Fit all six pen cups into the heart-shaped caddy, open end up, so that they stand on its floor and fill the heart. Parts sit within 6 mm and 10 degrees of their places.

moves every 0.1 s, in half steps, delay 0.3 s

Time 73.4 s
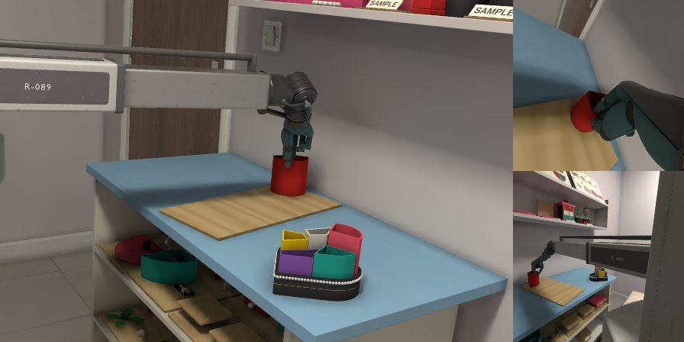C515 R528596632500600500513500599000t516542621i524557622m506555622r492530574l483531565e507544591

R500496498r500499496
R500488498m499493496r500499496l500500498
R500478498
R502470498500502502500t501515494r500500496l500501499
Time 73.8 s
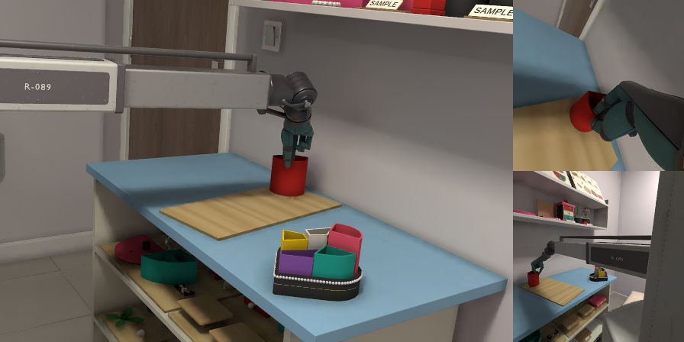C515 R528596632500600500513500599000t516541621i523556621m507554623r492529569l484530560e507544591

R502468489500510502500
R502468479500520500500
R500470467500532500500r500500497l500500499
R501472459500544500500
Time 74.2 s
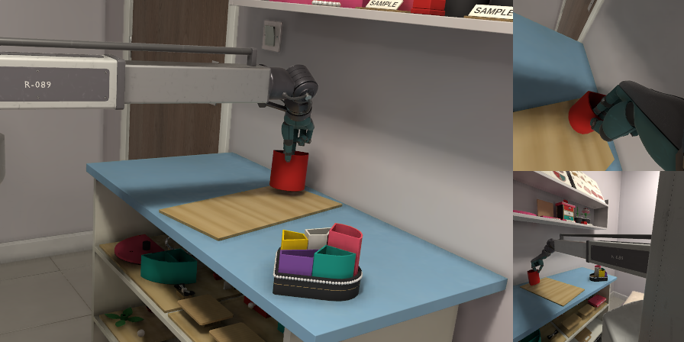C515 R528591631499600500516500599000t515542621i523556621m507555622r492529566l483531558e506540591

R503478449500554500500
R504480440500560500500
R502482433500564500500
R501484427500568500500
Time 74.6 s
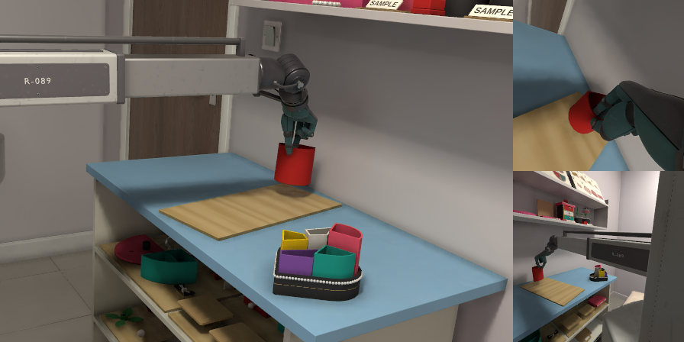C515 R529585623500600500545500589000t515542621i523556621m507555622r492528565l483531556e498535584

R502488422498572500500
R504490418498572500500
R505492412498572500500
R504494408498574500500
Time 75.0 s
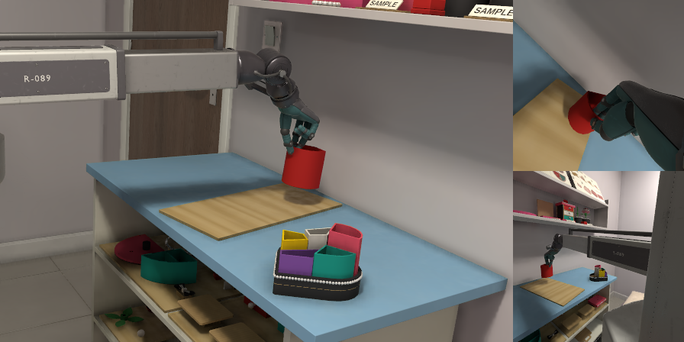C515 R529582608499600500583500556000t515542621i523556621m507555622r492528564l483531556e487532577

R504494408498574500500
R506496408498574500500
R507498405496574501500
R507500403496574501500
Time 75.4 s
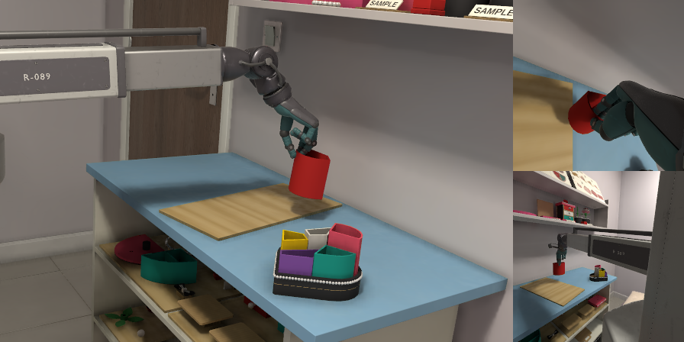C515 R530580589499600501600500507000t515542621i523556621m507555622r492528564l483531556e480531572

R505502406496574501500
R506504408498574500500
R507504411498574500500i500495498r500500498
R507506413498574500500
